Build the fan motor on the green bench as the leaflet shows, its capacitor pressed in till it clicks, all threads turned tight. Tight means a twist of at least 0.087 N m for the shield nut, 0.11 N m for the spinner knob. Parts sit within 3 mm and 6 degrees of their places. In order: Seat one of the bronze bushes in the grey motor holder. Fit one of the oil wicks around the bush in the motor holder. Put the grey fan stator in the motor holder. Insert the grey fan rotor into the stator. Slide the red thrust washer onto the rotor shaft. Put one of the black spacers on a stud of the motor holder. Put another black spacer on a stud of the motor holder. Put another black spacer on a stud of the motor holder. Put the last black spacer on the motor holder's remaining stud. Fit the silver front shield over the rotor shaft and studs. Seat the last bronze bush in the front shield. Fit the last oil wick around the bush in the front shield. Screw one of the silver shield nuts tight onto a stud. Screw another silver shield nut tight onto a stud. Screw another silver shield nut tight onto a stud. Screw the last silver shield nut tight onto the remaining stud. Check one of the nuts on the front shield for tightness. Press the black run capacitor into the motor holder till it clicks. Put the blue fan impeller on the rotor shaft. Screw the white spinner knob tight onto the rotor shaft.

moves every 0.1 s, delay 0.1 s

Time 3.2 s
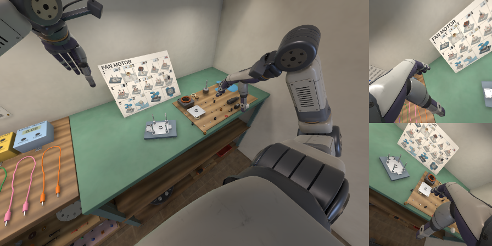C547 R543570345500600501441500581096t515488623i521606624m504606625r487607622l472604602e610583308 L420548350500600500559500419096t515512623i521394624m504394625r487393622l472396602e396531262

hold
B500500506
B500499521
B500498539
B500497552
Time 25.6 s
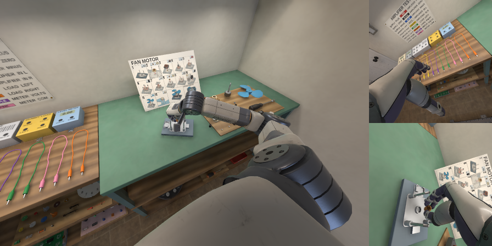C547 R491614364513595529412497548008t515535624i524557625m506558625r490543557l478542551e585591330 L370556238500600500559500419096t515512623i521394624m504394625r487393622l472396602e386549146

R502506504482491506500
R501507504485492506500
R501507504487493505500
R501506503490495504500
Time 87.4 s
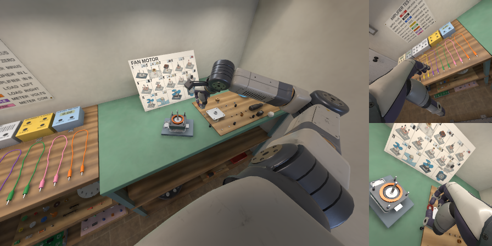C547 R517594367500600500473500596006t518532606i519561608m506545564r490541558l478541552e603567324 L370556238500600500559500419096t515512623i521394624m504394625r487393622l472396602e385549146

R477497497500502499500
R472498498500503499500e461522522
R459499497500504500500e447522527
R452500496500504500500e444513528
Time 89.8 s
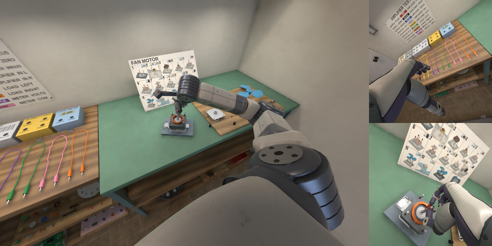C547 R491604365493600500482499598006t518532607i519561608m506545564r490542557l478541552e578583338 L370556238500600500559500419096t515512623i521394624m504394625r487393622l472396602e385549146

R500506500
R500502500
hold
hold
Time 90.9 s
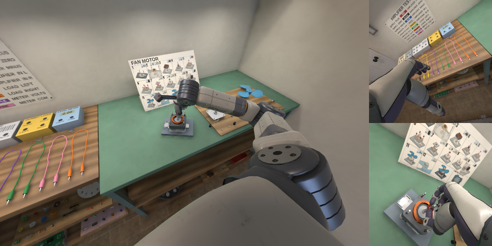C547 R491606365493600500482498598006t517532607i519561608m506545564r490542557l478541552e579584337 L370556238500600500559500419096t515512623i521394624m504394625r487393622l472396602e385549146

R500513500
R500517500
R500516500
R500512500
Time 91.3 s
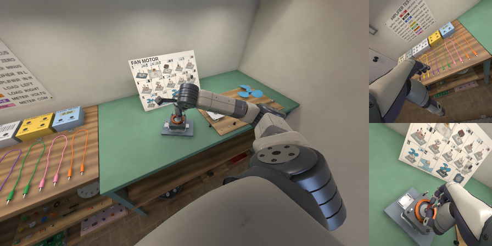C547 R491610365493600500482499598006t517532607i519561608m506545564r490542557l478541552e580585336 L370556238500600500559500419096t515512623i521394624m504394625r487393622l472396602e385549146

R500506501
R500504500
hold
hold
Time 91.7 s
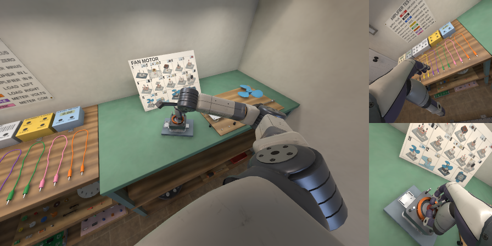C547 R491614365493600500482499598006t517532607i519561608m506545564r490542557l478541552e581586335 L370556238500600500559500419096t515512623i521394624m504394625r487393622l472396602e385549146

R500500500
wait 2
Rt500501499i500497499
Rt499500500i500499500
Rt500498500i500502500
Rt500495501i500505500
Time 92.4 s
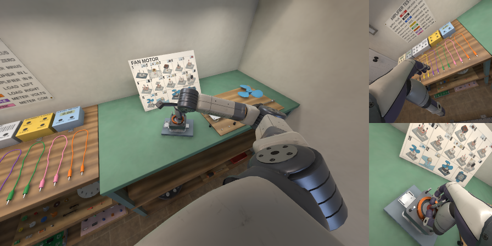C547 R491614365493600500482499598006t517532607i519561608m506545564r490542557l478541552e581586335 L370556238500600500559500419096t515512623i521394624m504394625r487393622l472396602e385549146

Rt500495500
Rt500497500i500504500
hold
hold
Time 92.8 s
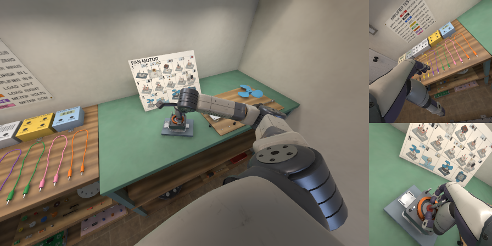C547 R491614365493600500482499598014t517527607i519566608m506545564r490542557l478541552e581586335 L370556238500600500559500419096t515512623i521394624m504394625r487393622l472396602e385549146

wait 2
R500499500
R500496500
R500490500
R500484500
R500476500i499501500m500499504r500499502l500499502
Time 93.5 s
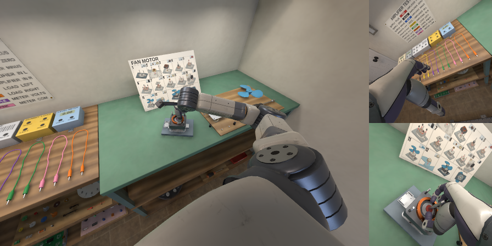C547 R491613365493600500482498598014t517527607i519566608m506545564r490542557l478541552e580586335 L370556238500600500559500419096t515512623i521394624m504394625r487393622l472396602e385549146

R500469500m500500506r500499504l500499504
R500468500i499500500m500500506l500499503
R500473500m500500506l501498503
R500481500t500501499r501498503l501499503
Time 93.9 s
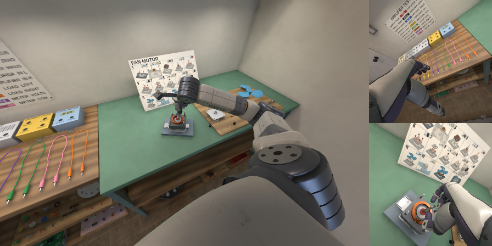C547 R491602365492600500482498598014t517527607i518567608m506544570r490541560l478540555e578583337 L370556238500600500559500419096t515512623i521394624m504394625r487393622l472396602e385549146

R500489500r501498503l501499503
R499494500m500500501r500499503
Rl500500502
Rm500500501r500501502
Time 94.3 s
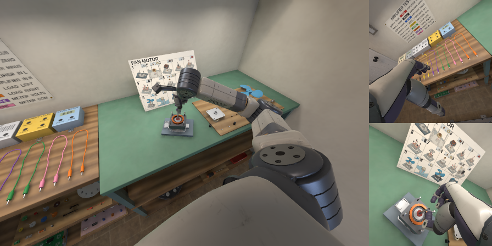C547 R491597365493600500482498598013t517527606i518566608m506544573r490539564l479538558e576582339 L370556238500600500559500419096t515512623i521394624m504394625r487393622l472396602e385549146

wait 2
Rt500499502i499501502
Rt501493509i498509510
Rt500480517i497523517
Rt499469516i498532514
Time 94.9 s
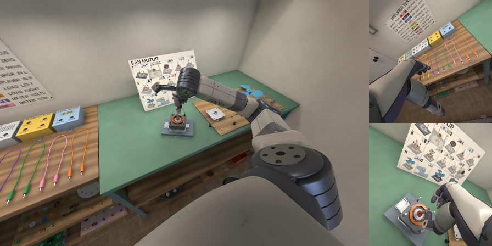C547 R491597365493600500482498598015t517526609i517569612m506544574r490540566l478539560e576582339 L370556238500600500559500419096t515512623i521394624m504394625r487393622l472396602e385549146

Rt498469509i500526506
Rt499479500i501514499
Rt499490498i501506498
Rt499496499
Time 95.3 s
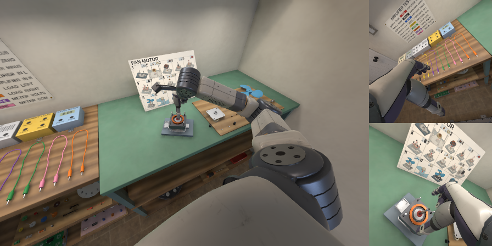C547 R491597365493600500482498598066t516492624i515602625m506544574r490540566l478539560e576582339 L370556238500600500559500419096t515512623i521394624m504394625r487393622l472396602e385549146

hold
hold
R501496500t500512502i500484502
R503492500500499499500t500513502i500482502
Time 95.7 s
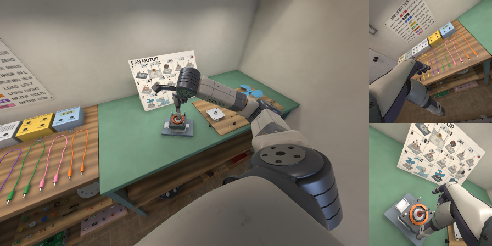C547 R491597365493600500482498598072t515488623i515605624m506544574r490540566l478539560e576582339 L370556238500600500559500419096t515512623i521394624m504394625r487393622l472396602e385549146

R510489501500498499500t500514501i500484501e511490499
R519490501500497499500i500489500e523486494
R533496502500495499500i500489500e542478484
R545503502500493498500i500488500e559468473
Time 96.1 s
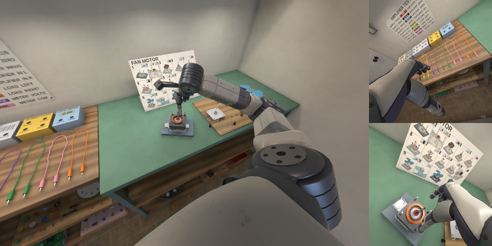C547 R494594366494600500480499598048t515502626i515586625m506544574r490540566l478539560e580579338 L370556238500600500559500419096t515512623i521394624m504394625r487393622l472396602e386549146

R552509503500492498500t500501498i500488500
R554513503500492498500t500508499i500488500
R554518502500491498500t500511500i500495500
R555523502500491498500t500511500i500494500e539405448
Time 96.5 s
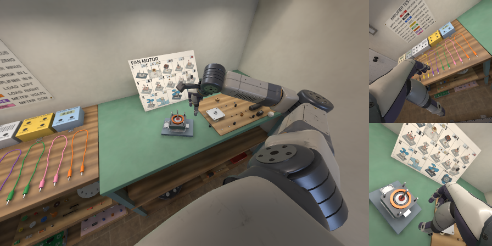C547 R512596367496600500470499596037t516506625i515571626m506544574r490540566l478539560e602562326 L370556238500600500559500419096t515512623i521394624m504394625r487393622l472396602e385549146

R553531502500492498500t500511500
R545539503500494499500t500511500
R533543502500495499500t500511500
R519538502t500503500i500495499
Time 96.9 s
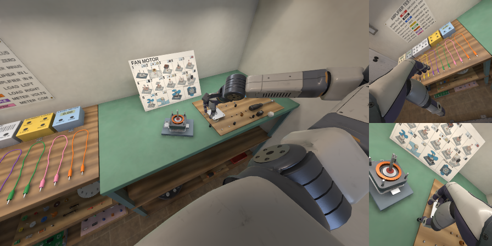C547 R532607367500600500460500592020t516520625i515566626m506544574r490540566l478539560e613533310 L370556238500600500559500419096t515512623i521394624m504394625r487393622l472396602e386549147

R508529501501498500500t501512497i502485495m500500497r500500498l501501498
R502520500t500503499i500497499m500499500r499500500l501500500
R500513499t500512497i501492497m500500498r500500499l500501499
R500507500t499498502i498510503m500500502r500500502l500500501
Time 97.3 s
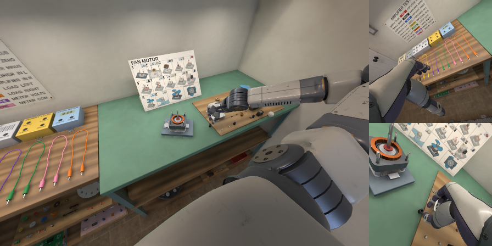C547 R537619367500600500457500590004t516530623i517555623m506544573r490540565l479539558e613534310 L370556238500600500559500419096t515512623i521394624m504394625r487393622l472396602e385549146

R500504500t499498501r500500501
hold
hold
Ri500501500
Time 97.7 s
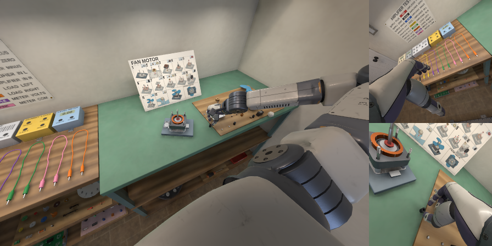C547 R537621367500600500457500590010t515529624i515564626m506544575r490540566l479539559e613535310 L370556238500600500559500419096t515512623i521394624m504394625r487393622l472396602e385549146

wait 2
R499504500
R498508500
R498512500499499500500
R499513500
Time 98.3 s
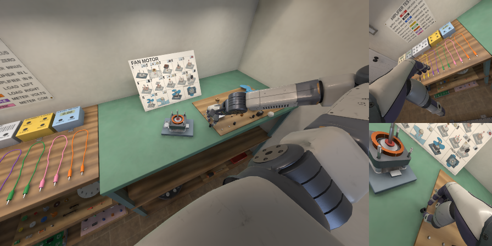C547 R536623367500600500457500590011t515529624i515565626m506544575r490540566l479539559e613536311 L370556238500600500559500419096t515512623i521394624m504394625r487393622l472396602e386549146

R500511500
R500508500
R500505500
R500504500
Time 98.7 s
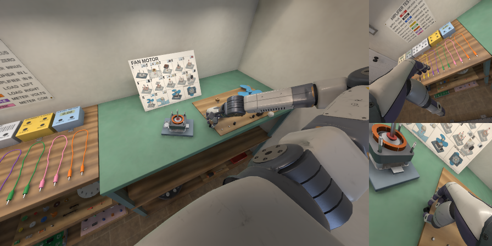C547 R536627367500600500456500590011t515529624i515565626m506544575r490540566l479539559e612538313 L370556238500600500559500419096t515512623i521394624m504394625r487393622l472396602e385549146

hold
hold
hold
Rt500504500i500495500
hold
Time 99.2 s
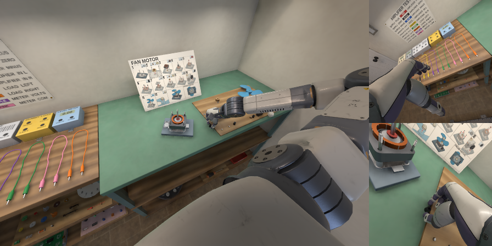C547 R536628367500600499456500590011t515529624i515565626m506544575r490540566l479539559e612539313 L370556238500600500559500419096t515512623i521394624m504394625r487393622l472396602e385549146

Ri501494500
Rt500503500i501494500
Rt500503500i501494500
Rt500501500
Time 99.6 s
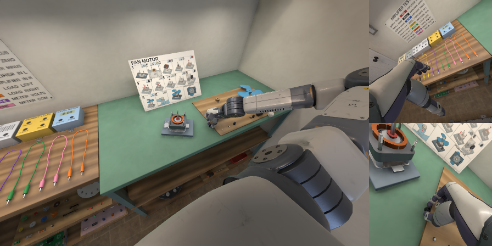C547 R536628367500600499456500590004t515533624i516559626m506544575r490540566l479539559e612539313 L370556238500600500559500419096t515512623i521394624m504394625r487393622l472396602e385549146

Rt500503499i500496498m500500499
Rt501508498i501492497m500500497r500501498l500500498
Rt502512496i502490495r500500497l501500497
Ri502491496m500500497
